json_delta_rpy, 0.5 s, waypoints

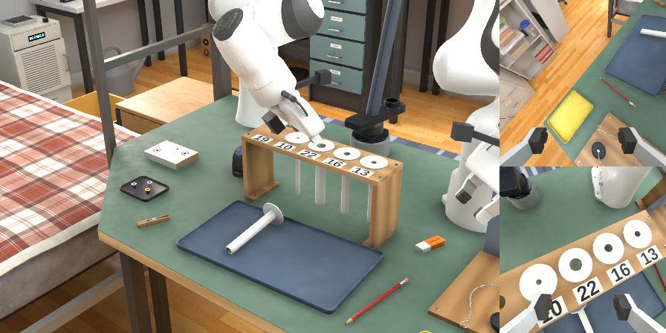R 342 110 908, -48 21 -85, 29 95 8, 70. L 401 530 947, 63 -31 -71, -64 -73 -24, 80. Camera 1183 961 1467, -56 -68 -47, -76 65 -3

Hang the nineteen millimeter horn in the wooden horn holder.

{"right": {"position": {"x": 93.4, "y": -13.5, "z": -56.0}, "rotation": {"roll": -8.0, "pitch": -14.9, "yaw": 21.7}}, "left": {"position": {"x": 0.2, "y": -0.4, "z": -0.1}}}
